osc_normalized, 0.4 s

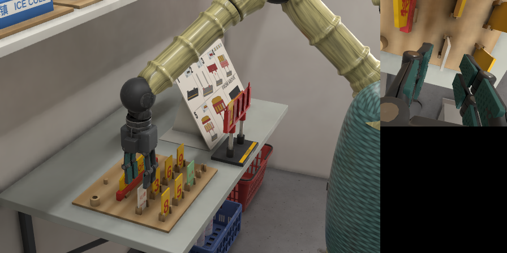R 640 240 120, 0 0 -100, -100 -7 0, 40. Base. Camera -29 1239 866, 42 -79 -45, -88 -47 2

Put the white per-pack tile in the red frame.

[-0.005, -0.001, -0.150, 0.000, 0.001, -0.014, 0.29, 0.000, 0.000, 0.000]
